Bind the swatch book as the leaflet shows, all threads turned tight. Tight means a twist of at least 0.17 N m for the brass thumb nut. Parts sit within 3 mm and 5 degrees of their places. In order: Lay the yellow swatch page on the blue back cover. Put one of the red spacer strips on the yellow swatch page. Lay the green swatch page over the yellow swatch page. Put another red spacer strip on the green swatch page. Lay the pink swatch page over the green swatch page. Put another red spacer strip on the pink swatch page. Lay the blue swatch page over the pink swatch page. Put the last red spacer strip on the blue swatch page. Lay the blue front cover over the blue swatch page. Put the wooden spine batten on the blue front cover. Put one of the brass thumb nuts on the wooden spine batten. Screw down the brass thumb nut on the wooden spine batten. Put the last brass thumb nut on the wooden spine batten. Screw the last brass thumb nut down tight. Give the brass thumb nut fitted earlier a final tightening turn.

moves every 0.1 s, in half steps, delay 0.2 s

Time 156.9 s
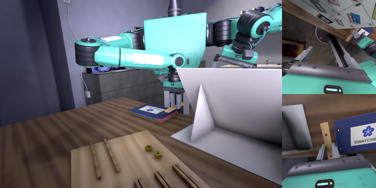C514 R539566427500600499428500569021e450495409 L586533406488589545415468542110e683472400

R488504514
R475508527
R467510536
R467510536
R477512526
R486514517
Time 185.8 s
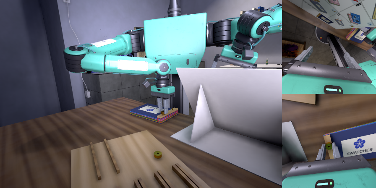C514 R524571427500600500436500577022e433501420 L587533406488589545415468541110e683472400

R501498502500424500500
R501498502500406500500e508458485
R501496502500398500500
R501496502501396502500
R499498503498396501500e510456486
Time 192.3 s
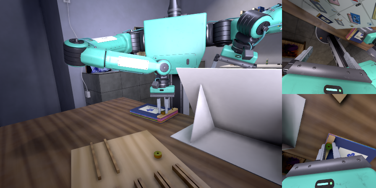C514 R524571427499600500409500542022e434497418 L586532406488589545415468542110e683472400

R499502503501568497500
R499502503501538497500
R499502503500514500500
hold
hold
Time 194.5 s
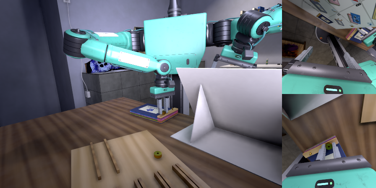C514 R524571427500600500413500451023e438485414 L587533406488588545415468541110e683472400

R499500503499594498494e488538514
R499500503499602498500
R499502503499604498500e488542516
R498502501499604498500
R498502501501602497500e487540519
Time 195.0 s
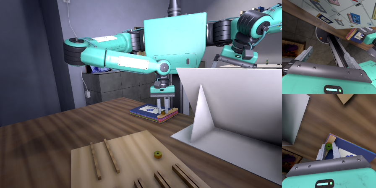C514 R524571427500600500403500524022e435493417 L586533406488589545415468542110e683472400

R499502503501586497500
R499502503500562500512
R499502503500512500500
R499500503500462500500
R499498503500426500500e507466487
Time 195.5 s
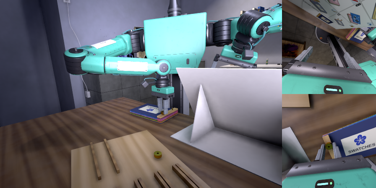C514 R524571427500600500444500583034e433502420 L586533406488589545415468541110e683472400

R499498503500406500500
R501496502500398500500e510456484
R501496502500396500500
R499498503498396501500e510458486
R499498503498400501500
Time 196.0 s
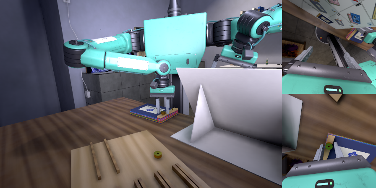C514 R524571427500600500401500512034e435493417 L586533406488589545415468542110e683472400

R499498503500414500500e515462489
R499500503500438500484
R498498501500488500500
R499498503500538500500
R499500503500576500500
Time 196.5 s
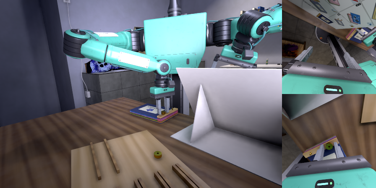C514 R524571427500600500413500451025e437485414 L587533406488589545415468542110e683472400

R499500503499596498500e485534513
R499500503499602498494
R499500503499604498500
R499500503499602498500e488540516
R499500503499600498500
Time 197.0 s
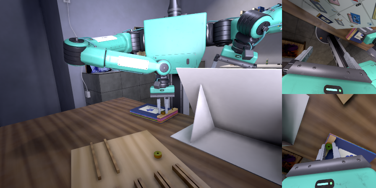C514 R524571427500600500406500533022e434495418 L587533406488589545415468541110e683472400

R499502503501588497500
R499500503501564497512
R499500503500512500500e498500501
R501500502500462500500
R500498500500424500500
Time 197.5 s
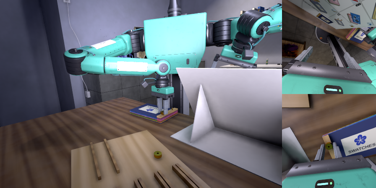C514 R524571427500600500444500583034e432503421 L586533406488589545415468541110e683472400

R499498503500404500500e508462487
R501496502500400500500
R501498502498396501500e512456484
R499498503498396501500
R499498503500400500500
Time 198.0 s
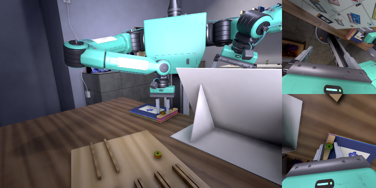C514 R524571427500600500401500513034e435493417 L586533406488589545415468542110e683472400

R499498503500414500500e512464490
R499500503500438500484
R499498503500488500500
R499498503500538500500
R499498503500574500500e492528509
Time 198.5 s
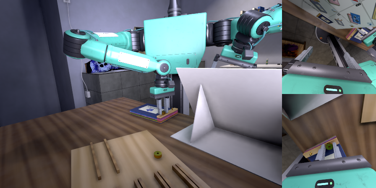C514 R524571427500600500413500451023e437485414 L587533406488589545415468542110e683472400

R499498503500590500500
R499500503499574498493
R499500503499550498504
R499500503500538500500e497508503
R499500503500534500500
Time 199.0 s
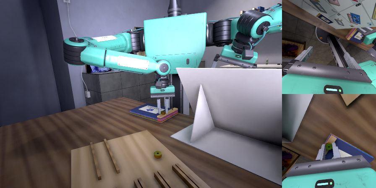C514 R524571427500600500401500514022e435493417 L586532406488589545415468542110e683472400

R499500503500534500500
R498500501500538500500
R498500501500562500500
R498500501500584500500e490534514
R499500503499584498500
